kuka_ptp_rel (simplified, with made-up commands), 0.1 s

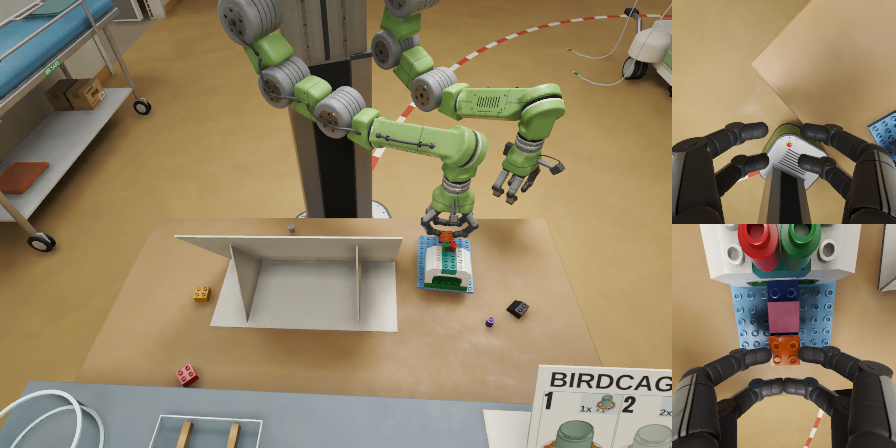R joints -41 26 41 33 138 122 -68, 499 161 44, 0 0 -100, -40 -92 0, 25, tips 18 -19 131, 18 22 131, -18 5 130, -18 -7 130. L joints 23 -19 74 57 121 146 -142, 449 356 73, 0 0 -100, 50 -87 0, 30, tips 18 23 131, 18 -23 131, -18 -23 131, -18 23 130. Torso joints 625. Base. Camera 1098 -208 802, -68 11 -73, 23 97 -7

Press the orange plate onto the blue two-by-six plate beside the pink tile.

R: PTP_REL {A1 0.00, A2 0.23, A3 -0.34, A4 -0.07, A5 0.15, A6 -0.26, A7 0.15}
R: GRIP(10.0)
L: GRIP(30.7)
